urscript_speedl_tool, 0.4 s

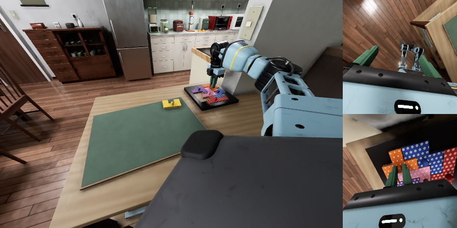R 263 352 667, 7 100 2, 28 0 -96, 14. L -313 106 -165, 0 100 0, 57 0 82, 110. Base. Head -55 42. Camera 393, 0 67 74, 100 0 0

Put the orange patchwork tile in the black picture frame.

speedl(in_tool([-0.001, 0.000, 0.009, 0.00, 0.00, 0.00]), a=5) # right
rq_move(255) # right
speedl(in_tool([0.000, 0.000, 0.000, 0.00, 0.00, 0.00]), a=5) # left
rq_move(0) # left
set_base([0.000, 0.000, 0.000])
set_head([0.00, 0.00])
